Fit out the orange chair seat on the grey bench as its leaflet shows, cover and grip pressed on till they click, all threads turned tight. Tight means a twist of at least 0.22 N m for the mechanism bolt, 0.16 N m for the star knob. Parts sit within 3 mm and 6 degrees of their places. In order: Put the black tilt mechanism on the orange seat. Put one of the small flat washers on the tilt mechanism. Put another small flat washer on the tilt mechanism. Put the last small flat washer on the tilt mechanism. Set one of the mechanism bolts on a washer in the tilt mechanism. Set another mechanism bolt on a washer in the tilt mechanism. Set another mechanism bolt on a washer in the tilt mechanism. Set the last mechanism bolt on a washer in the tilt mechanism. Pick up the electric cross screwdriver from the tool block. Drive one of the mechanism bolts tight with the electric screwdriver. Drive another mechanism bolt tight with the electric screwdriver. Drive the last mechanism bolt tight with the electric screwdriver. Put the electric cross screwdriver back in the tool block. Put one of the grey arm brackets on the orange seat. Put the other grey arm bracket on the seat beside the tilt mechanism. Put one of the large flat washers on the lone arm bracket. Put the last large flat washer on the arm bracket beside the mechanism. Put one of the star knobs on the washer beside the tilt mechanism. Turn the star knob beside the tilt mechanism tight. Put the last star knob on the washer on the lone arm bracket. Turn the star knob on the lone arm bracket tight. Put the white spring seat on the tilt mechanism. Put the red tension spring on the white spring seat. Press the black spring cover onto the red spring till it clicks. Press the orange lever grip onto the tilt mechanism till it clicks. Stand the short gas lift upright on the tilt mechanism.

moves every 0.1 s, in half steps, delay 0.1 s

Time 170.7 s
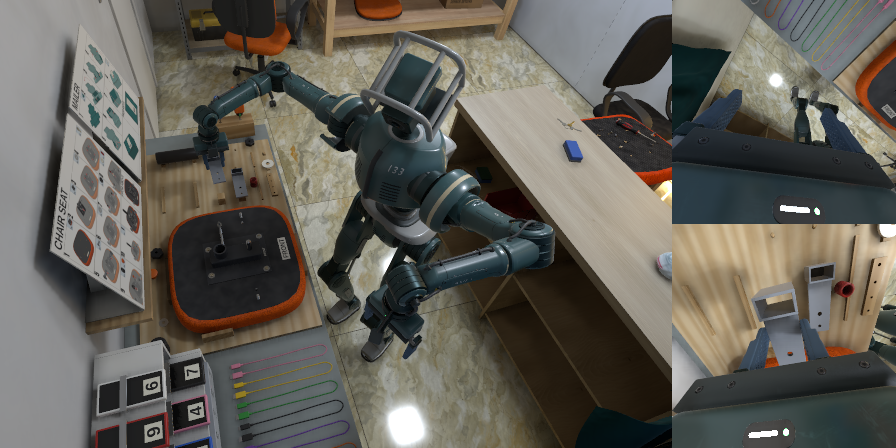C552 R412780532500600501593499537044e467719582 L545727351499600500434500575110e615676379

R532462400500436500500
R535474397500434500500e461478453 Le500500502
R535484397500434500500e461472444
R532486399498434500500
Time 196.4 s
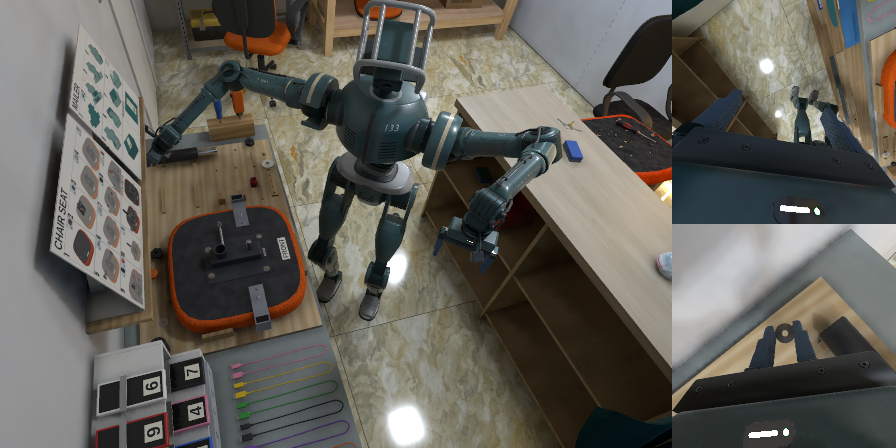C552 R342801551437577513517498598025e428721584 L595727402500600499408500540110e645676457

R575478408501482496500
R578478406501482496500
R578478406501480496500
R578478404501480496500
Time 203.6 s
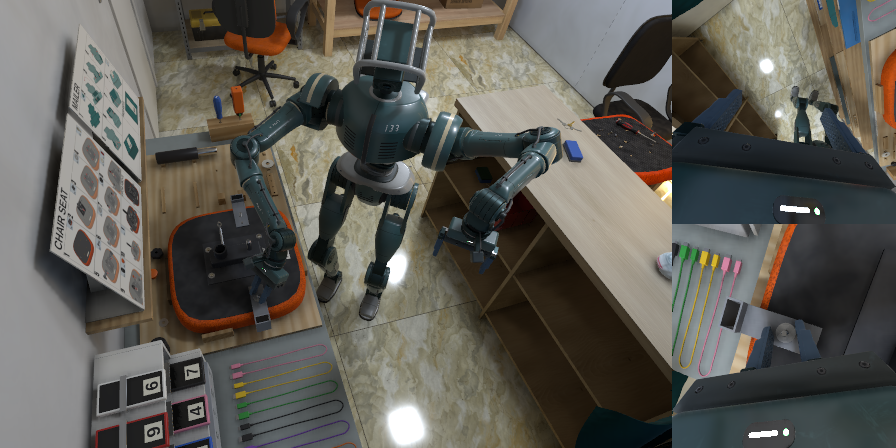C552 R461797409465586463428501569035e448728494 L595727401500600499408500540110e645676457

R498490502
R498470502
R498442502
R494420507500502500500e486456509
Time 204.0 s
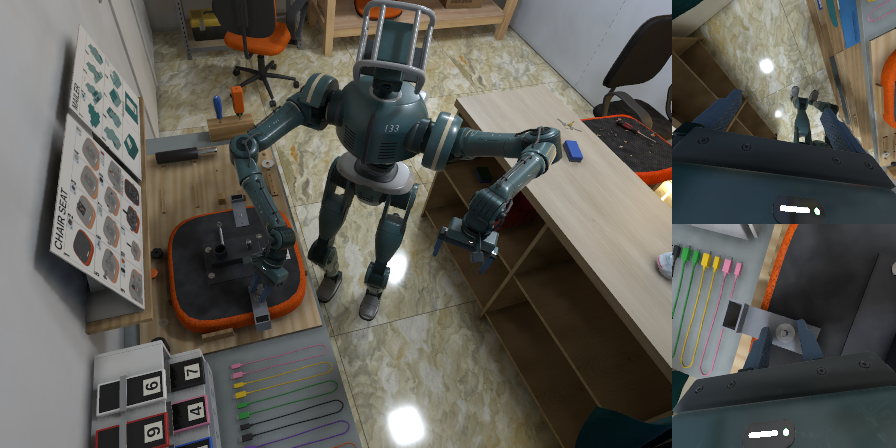C552 R460795409465586463428501569036e448727494 L595727401500600499408500540110e645676457

R477420530500508498500e470454524
R451446567503520495500e449466555
R433472594504526493500e440478571
R429484601504528493500
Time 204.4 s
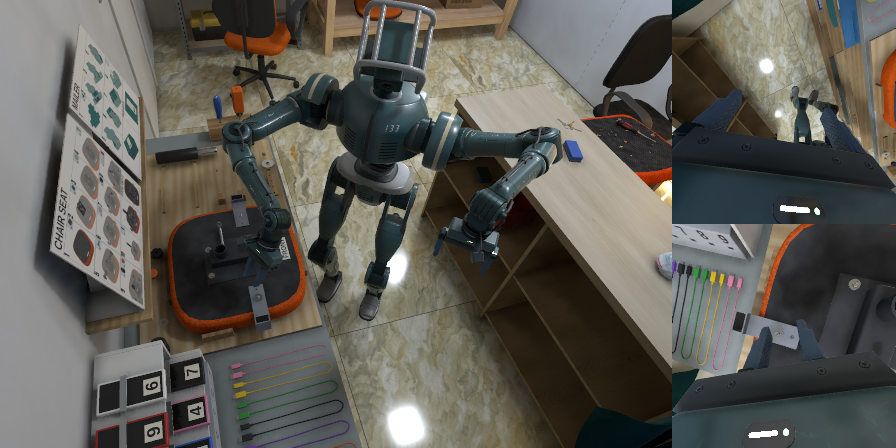C552 R455780416464587466433501574036e441718500 L595727401500600499408500540110e645676457

R429492603504530493500
R429494601503530495500
R428496605504530493500e457496593
R431494602504528493500e466494593
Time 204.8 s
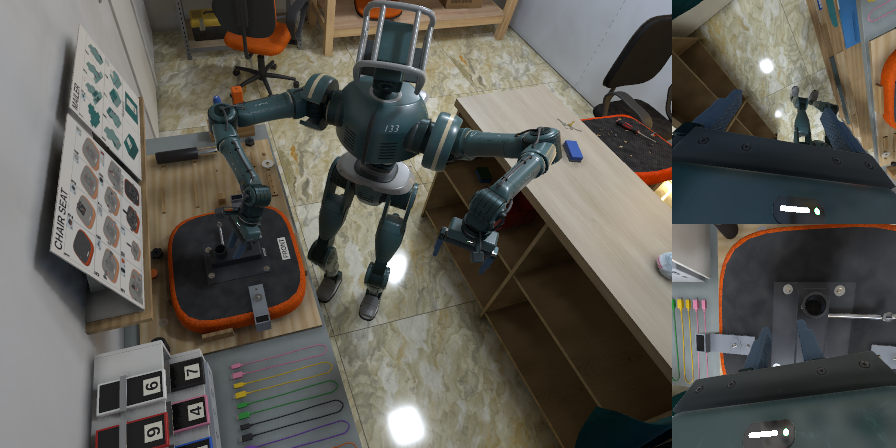C552 R439777439462589476451503587036e429717519 L595727401500600499408500540110e645676457

R429496601504528493500e474494593
R427498603504530493500
R425498600503530495500
R422504596503528495500
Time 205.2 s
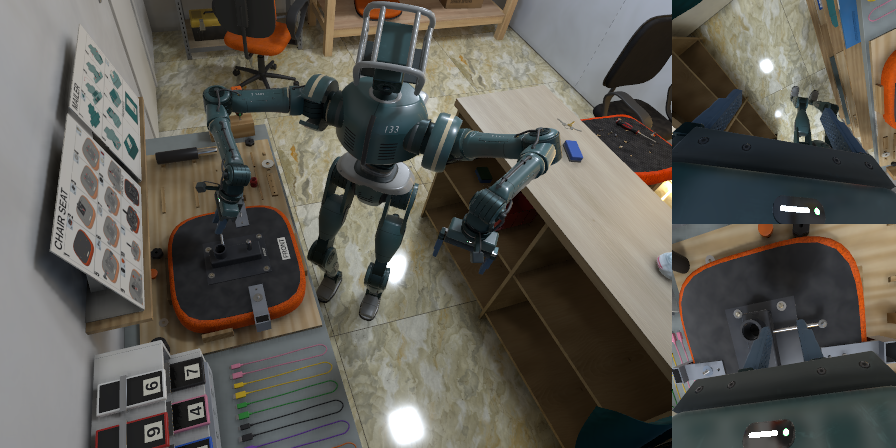C552 R424776461463592486471503596036e422716540 L595727401500600499408500540110e645677458

R421518581503524495500
R419530564501520494500e500506555
R430534540501514496500
R450534516
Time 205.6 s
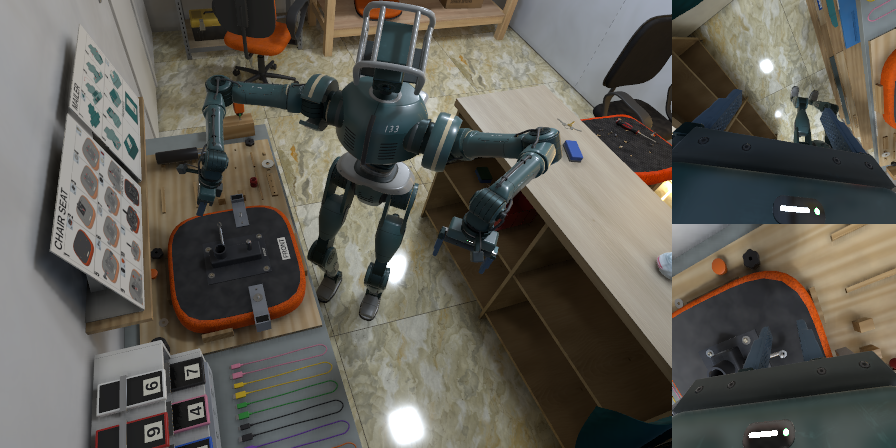C552 R406779479466594494489503599036e421718557 L595726401500600499408500540110e645676458

R471526502502502500500
R488510497
R498502498
hold
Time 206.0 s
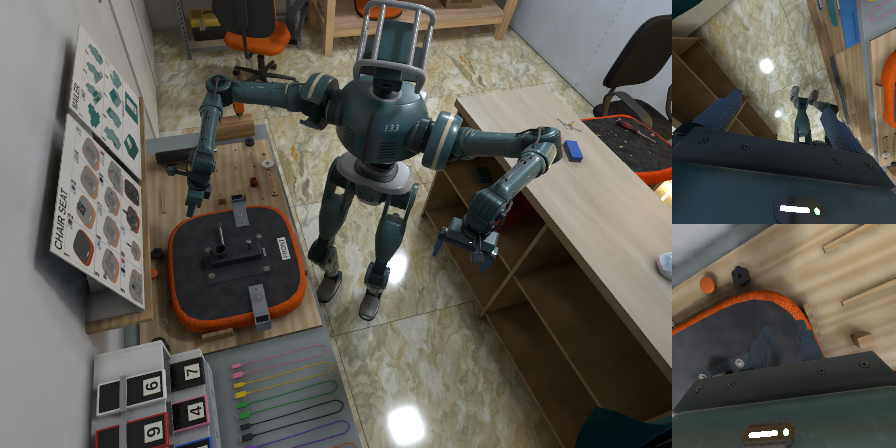C552 R399784481466594496493502600036e421719557 L595727401500600499408500540110e645676457

hold
R500500500
B501501500
B506504503
B515509510
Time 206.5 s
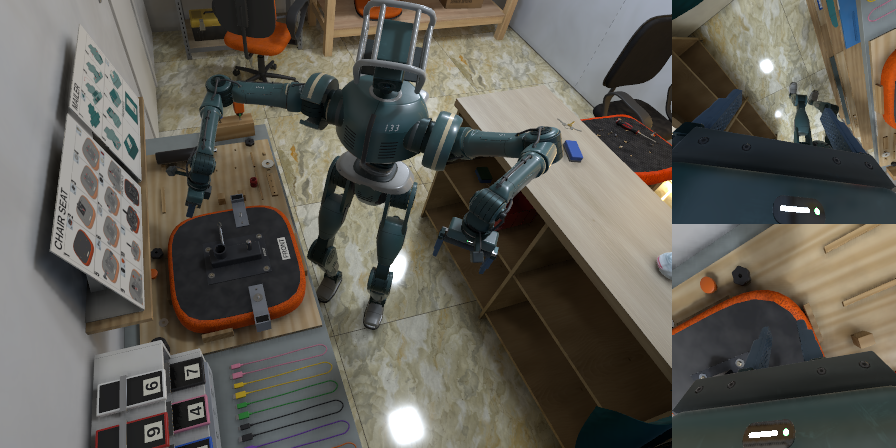C552 R399784481466594496493502600036e421719557 L595726401500600499408500540110e645676457

B525516517
B535523523
B543528528
B549532532
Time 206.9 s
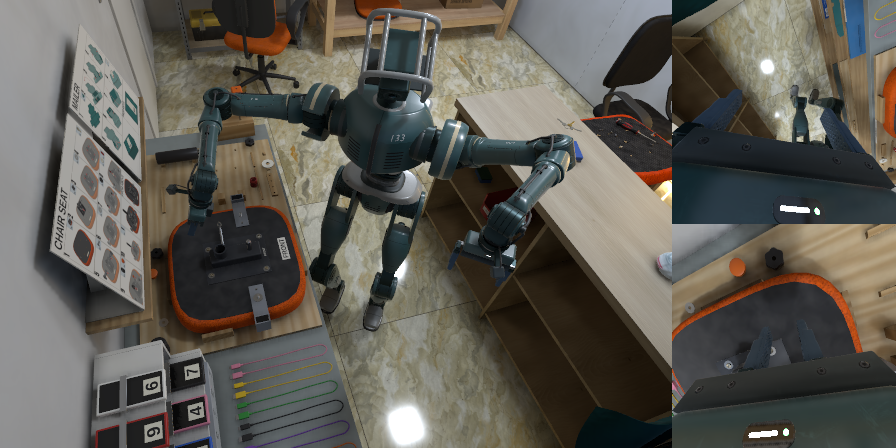C552 R405784458466594493487502599036e423719539 L605726390500600499406500535110e651676450

B551535533
B553536535
B552535535
B548532532
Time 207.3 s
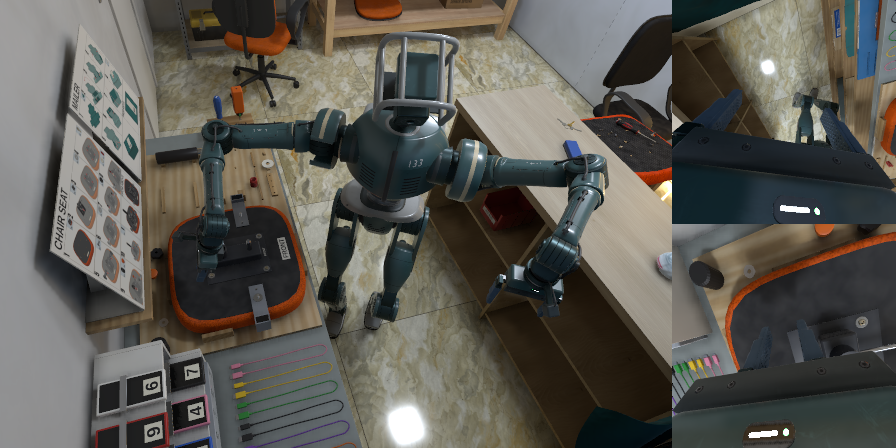C552 R420784415467594490477502597036e429719499 L626727368500600499403500525110e665676434

B544529529
B537525525
B528519519
B518512512
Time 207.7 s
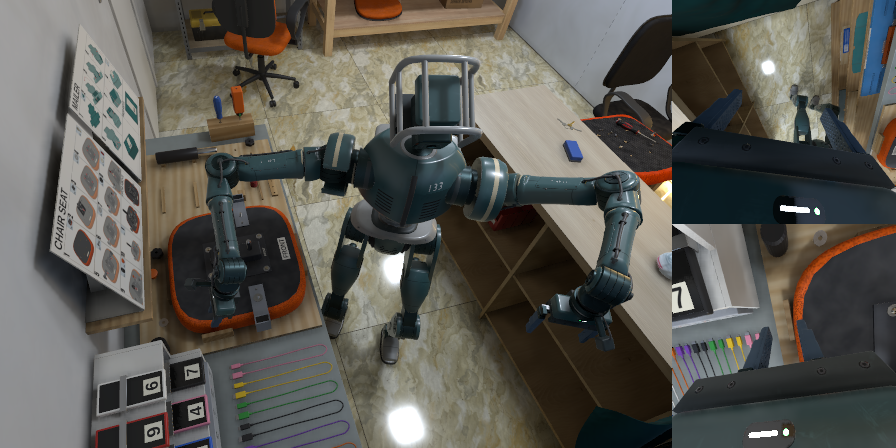C552 R436784383468594488469501595036e438719464 L645727353500600499401500517110e679676421

B509505506
hold
hold
hold
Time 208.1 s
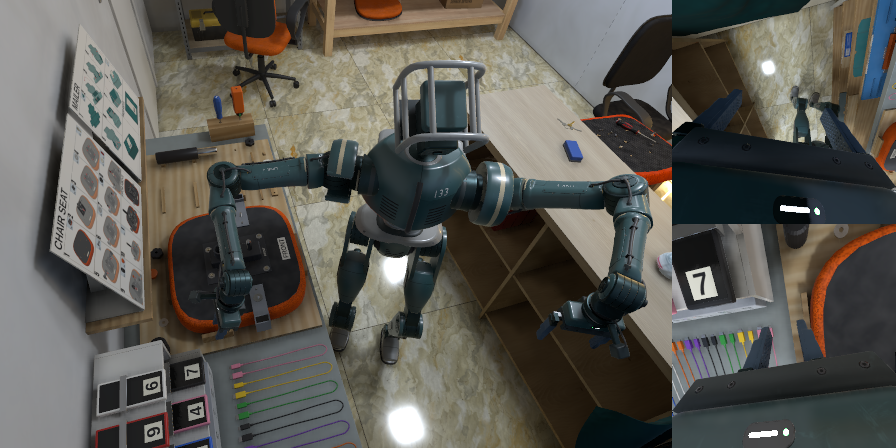C552 R438784377468594487467502594036e440719456 L648727351500600499401500515110e683676418

hold
hold
hold
hold
R486500509500504500500
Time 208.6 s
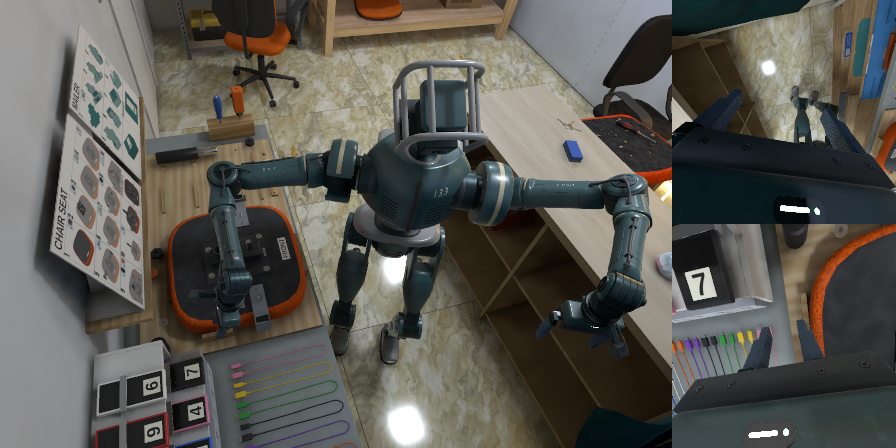C552 R438784377468594487467502594036e440719456 L648727351500600499401500515110e683676418

R469498522500508498508
R449496536503514497500
R433496547503520497500
R420496556503522495500
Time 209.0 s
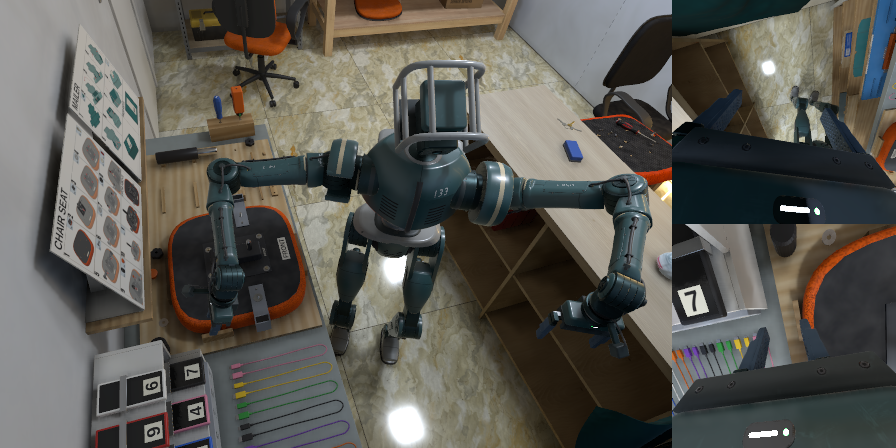C552 R432784381468594490473501596044e440719460 L648727351500600499401500515110e683676418

R416494559503524495500
R418494556503522497500
R430496548503520497500
R447496536503516497500
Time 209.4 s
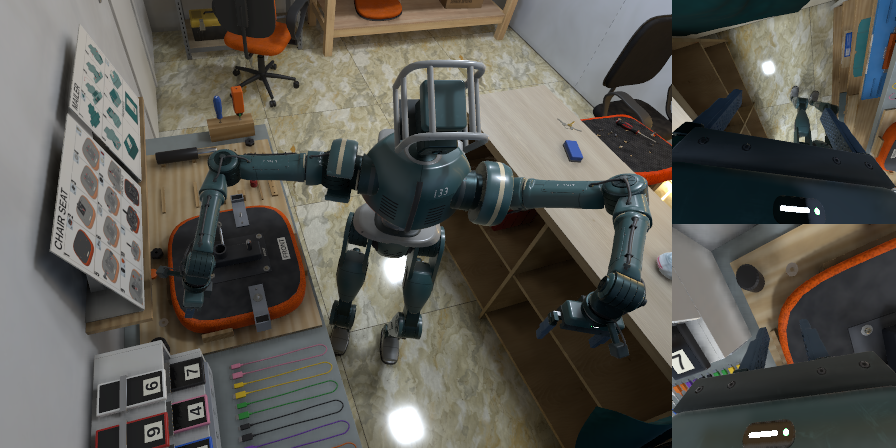C552 R415783394471596497490500599044e439720469 L648727351500600499401500515110e683676418

R464498525502510498500
R483500513
R495500505500502500500
hold
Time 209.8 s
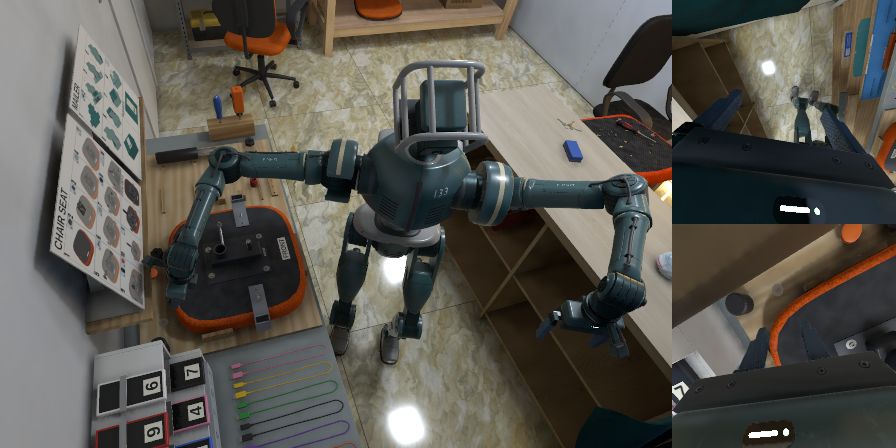C552 R406782400472596501498499600044e439720471 L648727351500600499401500515110e683676418

hold
hold
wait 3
R493518503
R484534507
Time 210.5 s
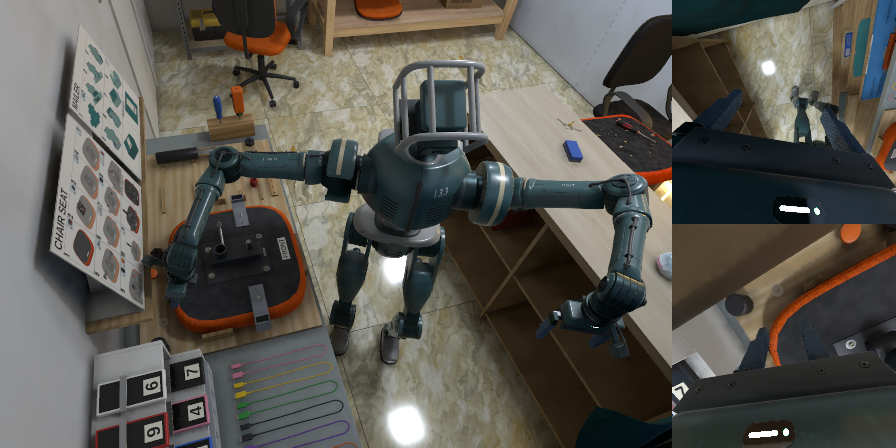C552 R406782400472596501498499600044e439720472 L648727351500600499401500515110e683676418

R480538508
R482532506
R491520504
hold
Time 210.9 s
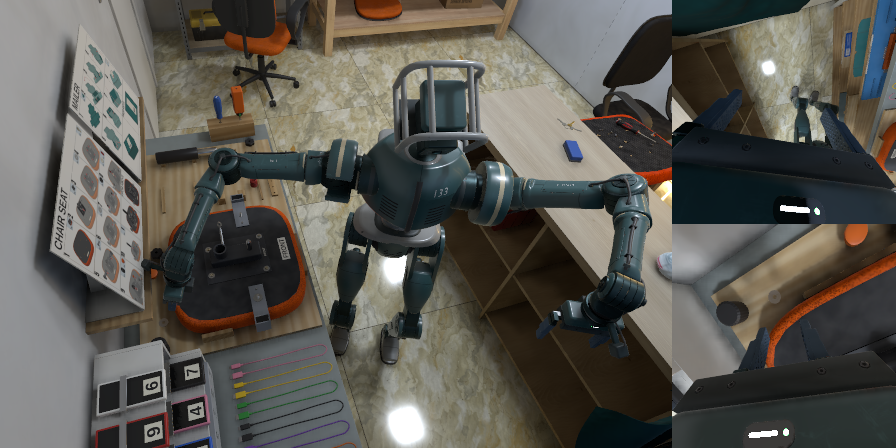C552 R402790402472596501498499600044e439721471 L648727351500600499401500515110e683676418

hold
hold
R487514495499486506500
R472528490498470510500
R464536486497462514500
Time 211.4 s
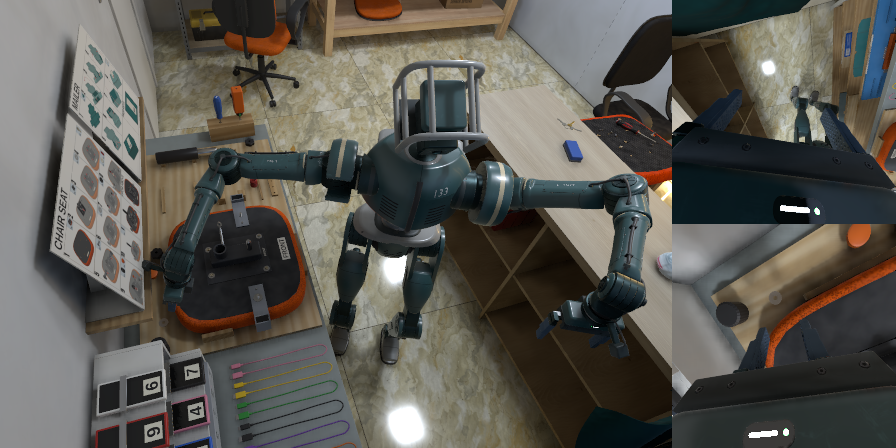C552 R401791401471596499494499600044e439721471 L648727351500600499401500515110e683676418

R462538486495460513500
R460540485495458513500
R462544486495458513500
R472556490498466508500
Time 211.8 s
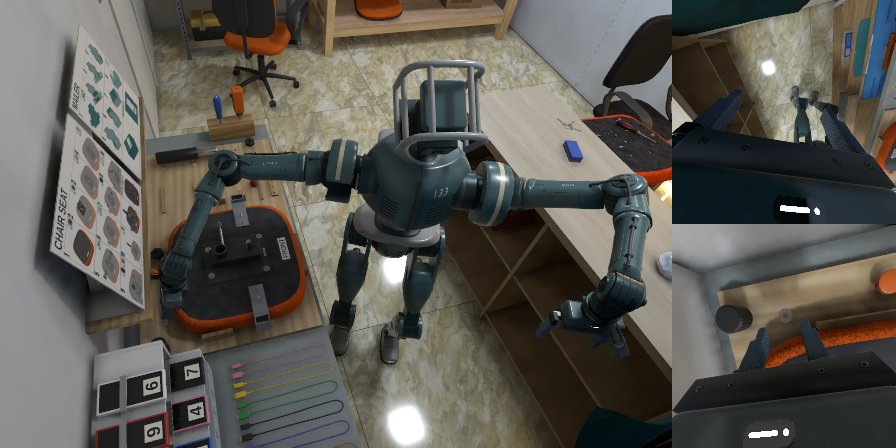C552 R393800398464592487464499593044e439722470 L648727351500600499401500515110e683676418

R483564494502478498500e501510466
R493556496506490489500
R495540497510498484500
R498532500509500486500
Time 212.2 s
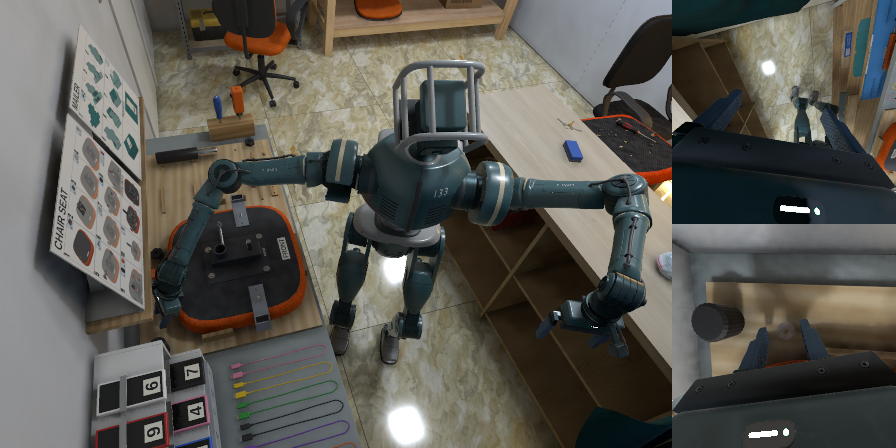C552 R388812397467593482448498585044e439725463 L648727351500600499401500515110e683676418

R498522500506500489460
R500512500503500495460
R500506500502500498460
R500506498500500500466
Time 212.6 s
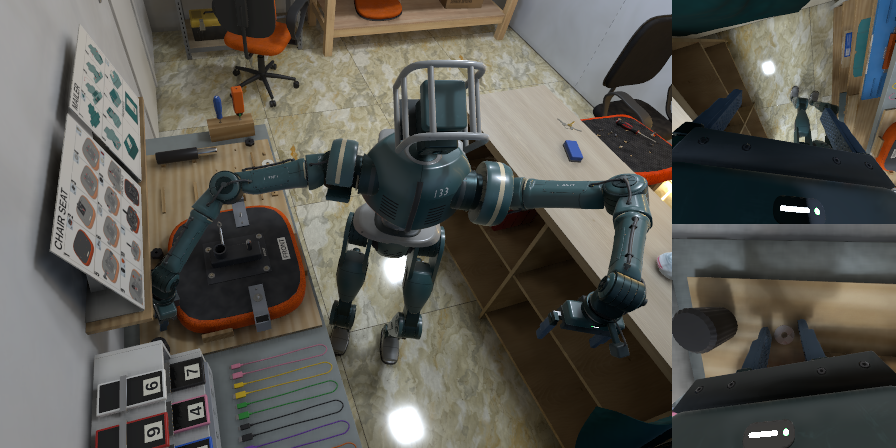C552 R388816397475596487448498585034e441728457 L649727351500600499401500515110e683676418

hold
hold
hold
hold
R500496502499500504506
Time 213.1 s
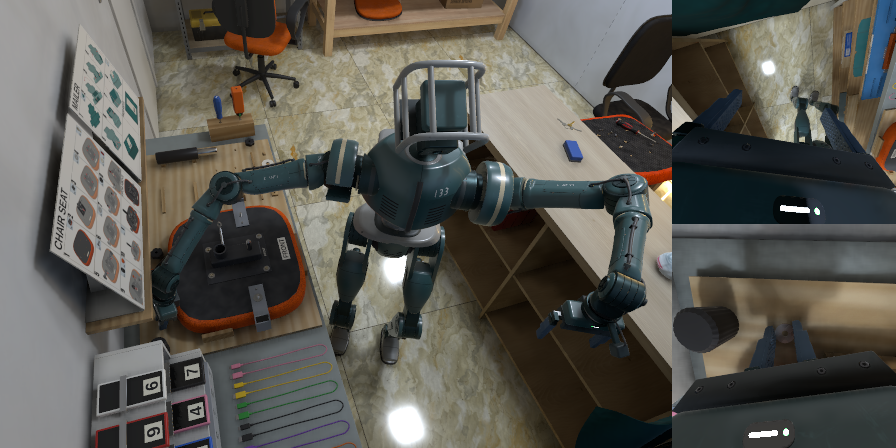C552 R388816396475596486448499585025e441728457 L649727351500600499401500515110e683676418

R501486504496500507500
R502470502491500514500
R504456501488500520500
R501440494490500516500
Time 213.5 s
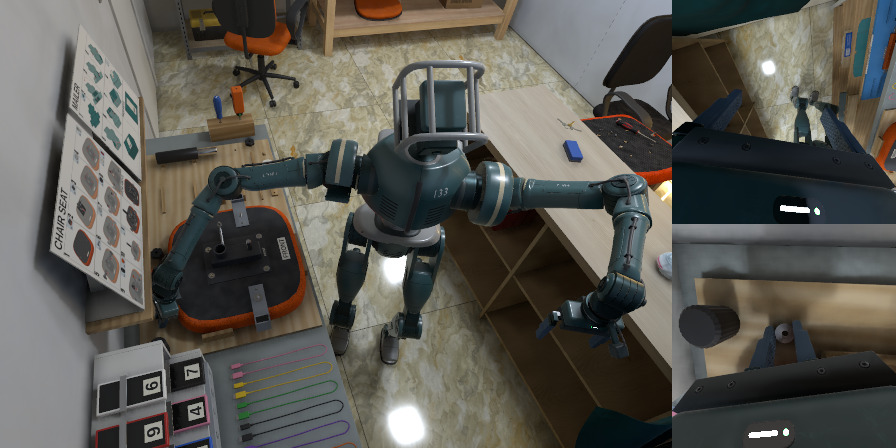C552 R388813397469594483448498585025e440726462 L648727351500600499401500515110e683676418

R501428488494500509500
R522424494497500503500
R549428509
R569440523
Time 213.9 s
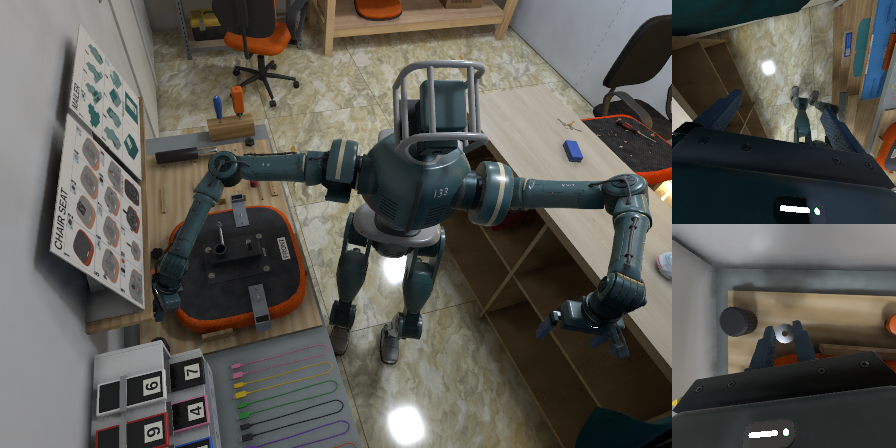C552 R390799395462590478448498585025e439722471 L648727350500600499401500515110e683676418

R575456531
R560472525
R541484517
R523494509
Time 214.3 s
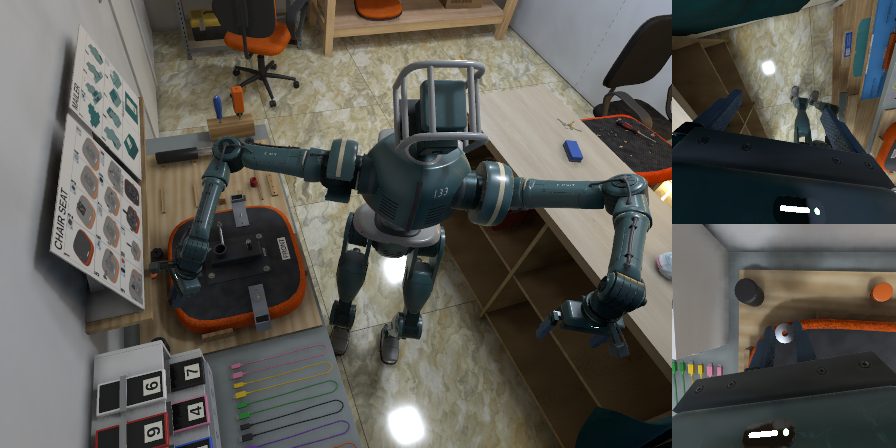C552 R405788400461590478448498585025e440720483 L648727351500600499401500515110e683676418

hold
hold
hold
R500500500
B500500499
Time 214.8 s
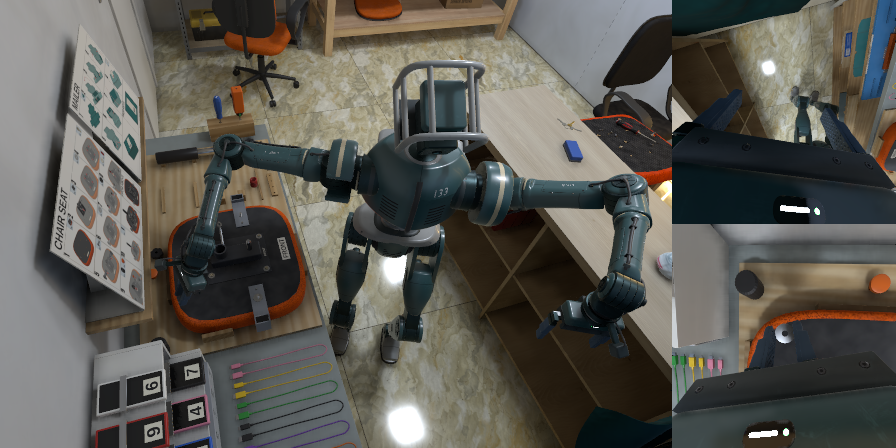C552 R408787402462590478448498585025e440720485 L648727351500600499401500515110e683676418

B500500490
B500500473
B500500456
B501500444
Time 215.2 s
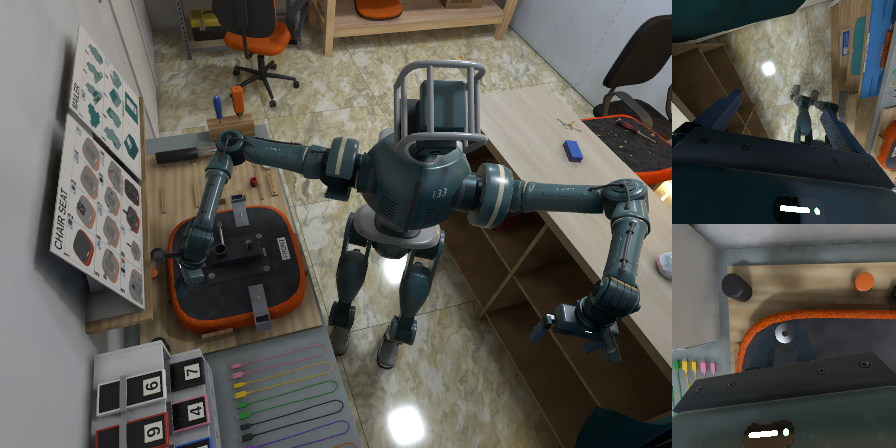C552 R404787411461590481453498588025e440720490 L642727347500600499402500520110e680676414

B501501440
B501501443
B500501455
B500500471
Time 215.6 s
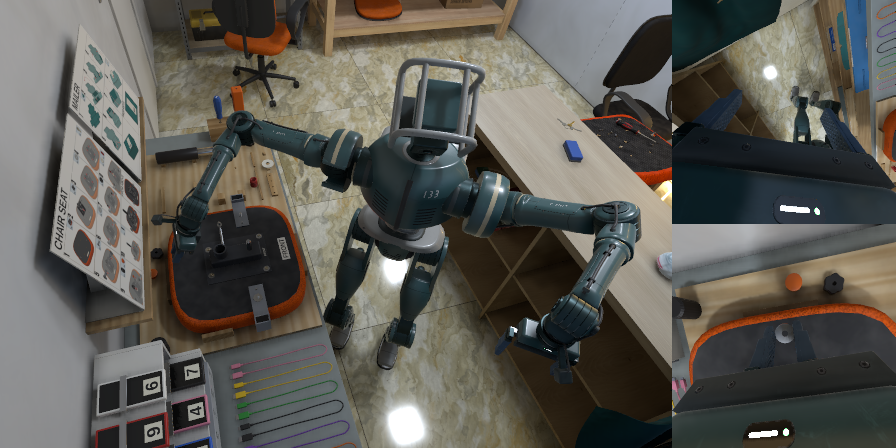C552 R395787441458590487469499595025e445720513 L618727337500600499407500537110e668676396

B500500488
hold
hold
hold
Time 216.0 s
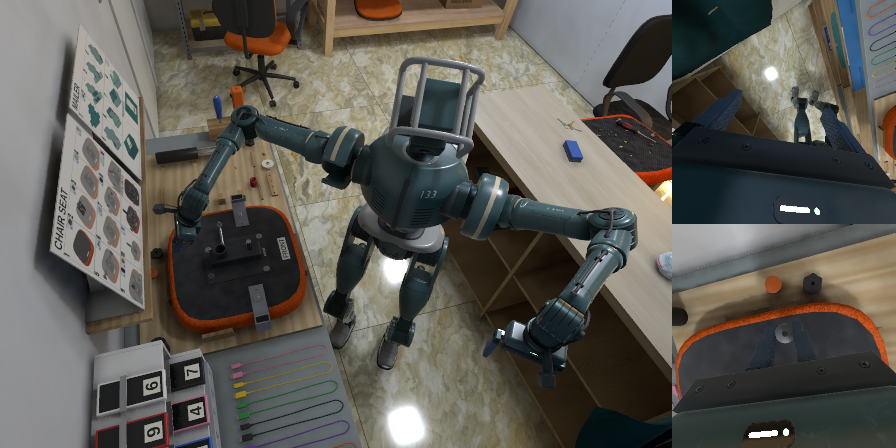C552 R394787447458590489472499596025e447720520 L614727335500600499408500540110e664676391

hold
hold
hold
R521496507
R544490516500504500500
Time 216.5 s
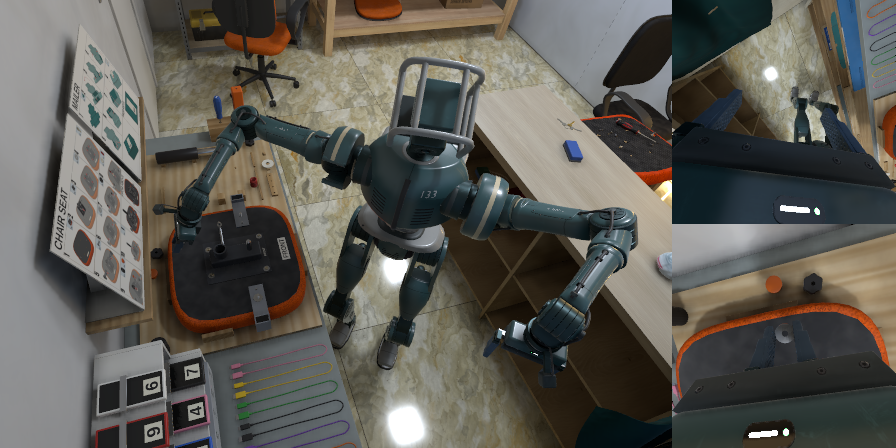C552 R395787447458590489472498596025e447720519 L614727335500600499408500540110e664676391

R569486533498516498500
R585486551499528496500
R590488568499544494500
R584490577498558491500
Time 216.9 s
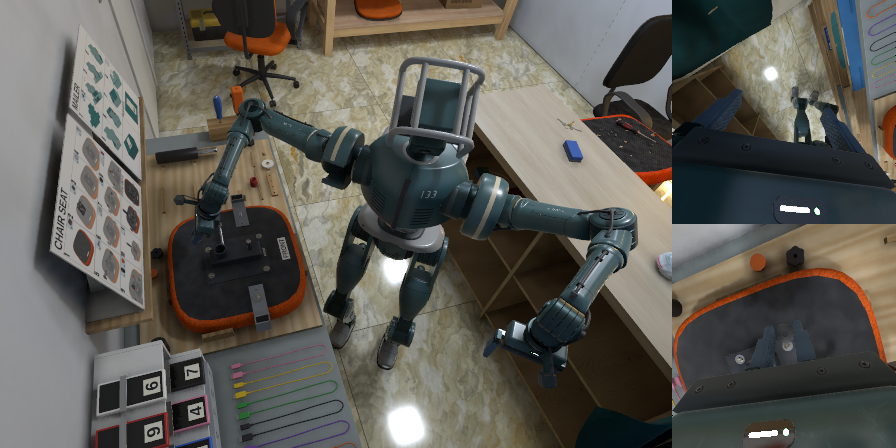C552 R411784456458590494487500599025e452719528 L614727335500600499408500540110e664676391

R569494576496566491500e528502539
R560498574496568491500e527506535
R552502573498568489500e528506533
R547502574498570489500e530504533
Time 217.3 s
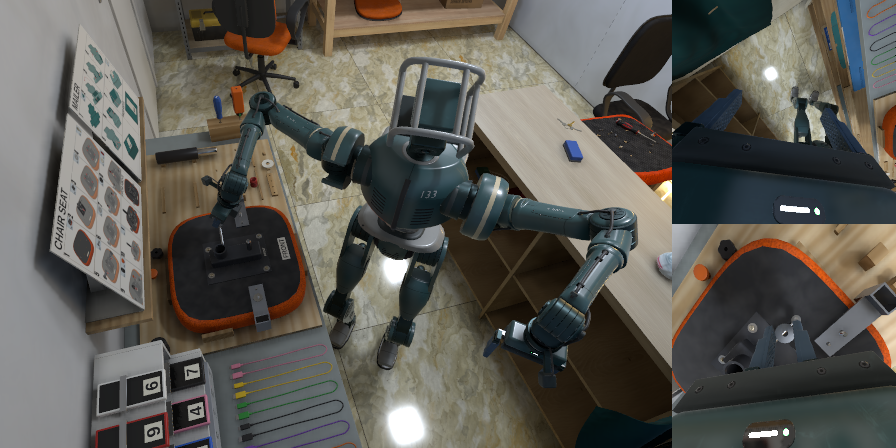C552 R425783472464593511535503594025e459719537 L614727335500600499408500540110e664676391

R546502571498570491500e532506531
R542502569498568491500
R535502557498556491500
R525502544497544493500
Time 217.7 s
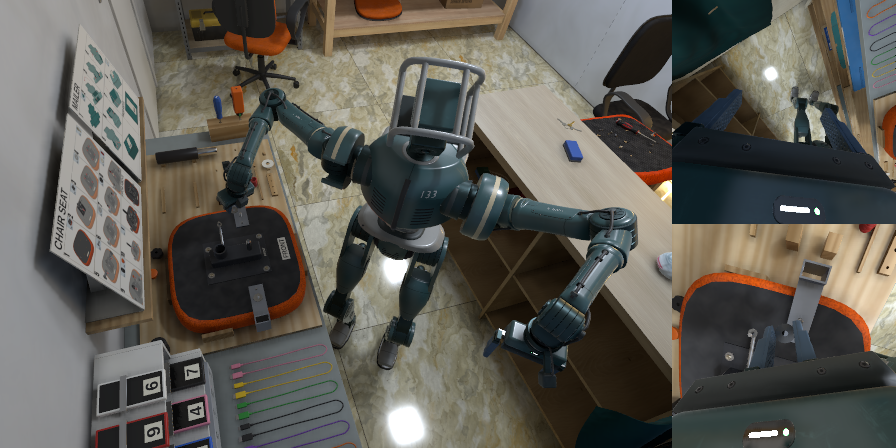C552 R435783487479595523576501565025e466720545 L614727335500600499408500540110e664676391

R515502524498526498500
R505500507
R500500500
hold
hold
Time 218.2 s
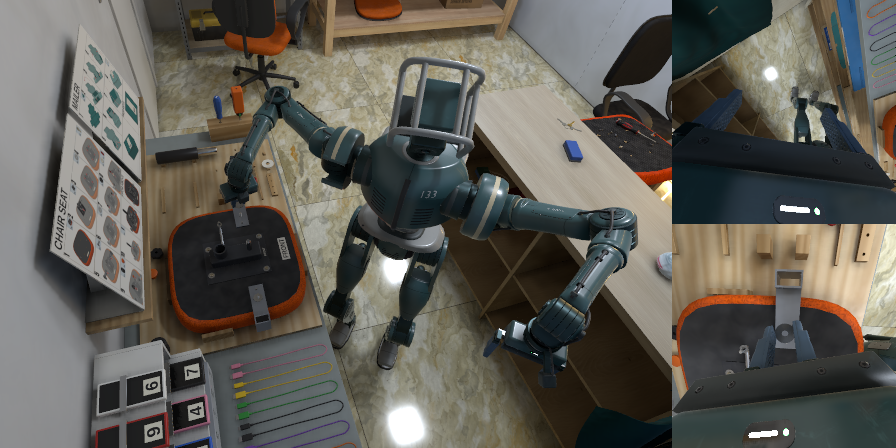C552 R438783492485596525586500552025e470720548 L614727335500600499408500540110e664676391

hold
R500516500500500500490
R500532498
R500538498498500500500
R502536498
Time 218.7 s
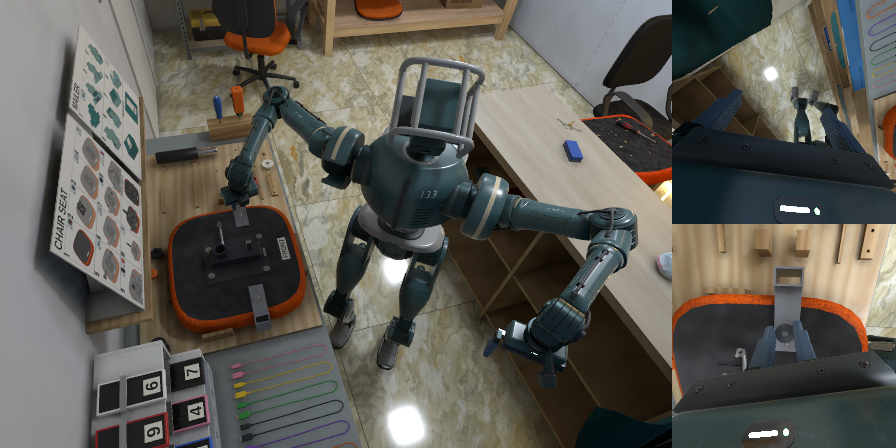C552 R438788491485596525586500552025e469720547 L614727335500600499408500540110e664676391

R502530500e499506496
R500522500
hold
hold
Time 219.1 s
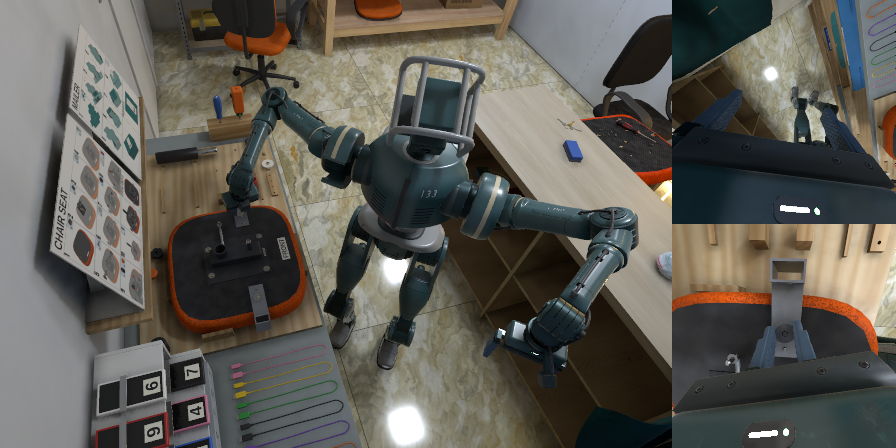C552 R438794491485596524585500552025e468720546 L614727335500600499408500540110e664676391

R500500500
hold
R500502500
R500508500
R500516500502500500500
R500518500
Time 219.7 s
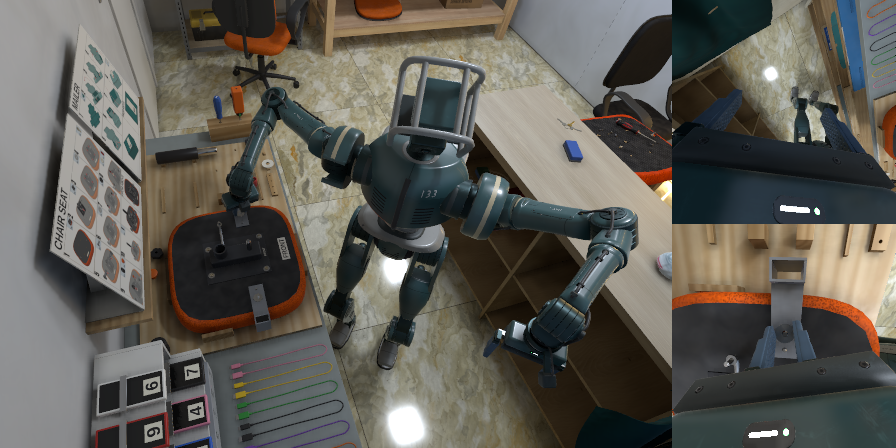C552 R438794491485596524585500552025e468720546 L614727335500600499408500540110e664676391

R500514500
R500508500
hold
hold
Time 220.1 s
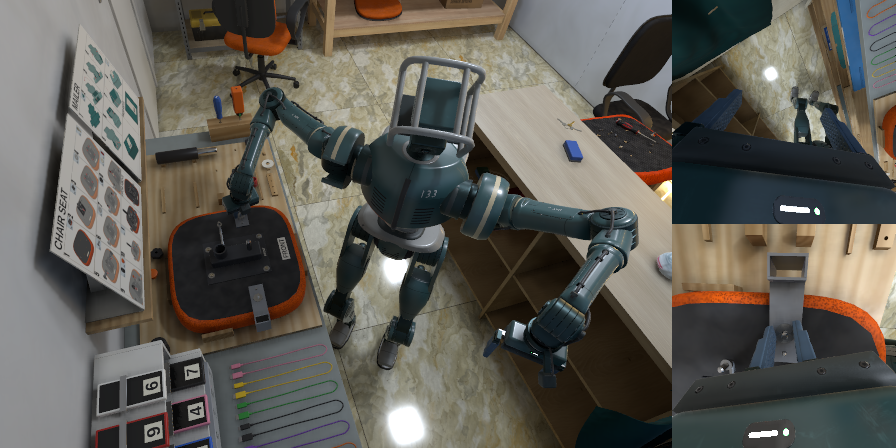C552 R438797491485596525585500552025e467720545 L614727335500600499408500540110e664676391

R502502500500500500511
hold
hold
hold
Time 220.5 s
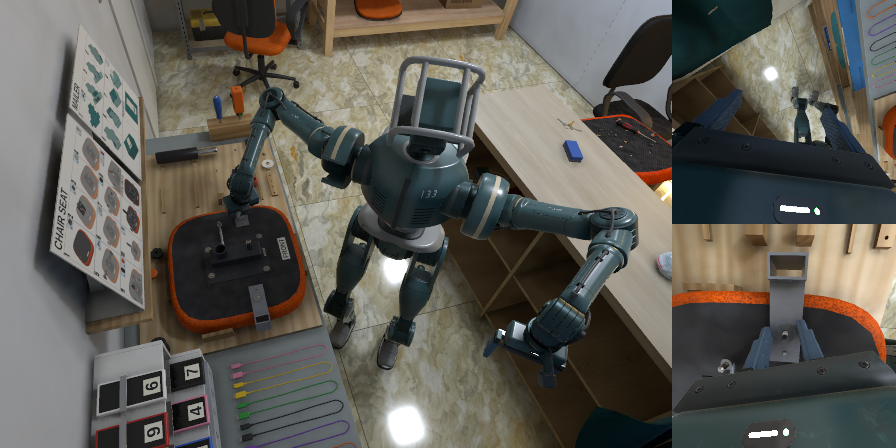C552 R438797491484596525585500552035e467720545 L614727335500600499408500540110e664676391

R500500500
R500482500
R500460500500500500520
R496434499500498500500e514504511
R485422493502492502500e507504508
